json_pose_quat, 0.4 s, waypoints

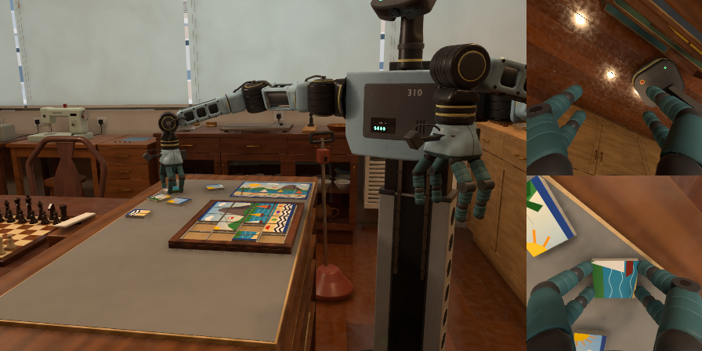R 204 -734 24, 0 0 -100, -48 -88 0, 50, tips 19 -32 131, 19 34 131, -19 34 131, -19 -33 131. L 508 198 180, 0 0 -100, -59 -81 0, 75, tips 19 46 130, 19 -46 131, -19 -46 131, -19 46 131. Base. Camera 1269 332 397, -82 -53 -22, -54 84 -2
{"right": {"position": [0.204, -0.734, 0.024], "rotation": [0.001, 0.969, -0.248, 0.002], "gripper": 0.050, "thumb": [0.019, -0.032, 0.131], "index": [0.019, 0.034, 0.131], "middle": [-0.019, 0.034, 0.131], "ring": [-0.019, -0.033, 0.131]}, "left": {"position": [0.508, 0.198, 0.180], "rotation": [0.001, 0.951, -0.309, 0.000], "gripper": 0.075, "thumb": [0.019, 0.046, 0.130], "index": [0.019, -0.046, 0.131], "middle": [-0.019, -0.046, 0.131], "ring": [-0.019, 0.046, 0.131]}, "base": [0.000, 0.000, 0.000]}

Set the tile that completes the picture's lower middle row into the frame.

{"right": {"position": [0.210, -0.722, 0.051], "rotation": [0.000, 0.962, -0.274, 0.002], "gripper": 0.035, "thumb": [0.019, -0.019, 0.128], "index": [0.019, 0.013, 0.126], "middle": [-0.019, 0.014, 0.127], "ring": [-0.019, -0.014, 0.127]}, "left": {"position": [0.508, 0.198, 0.181], "ring": [-0.019, 0.047, 0.131]}}
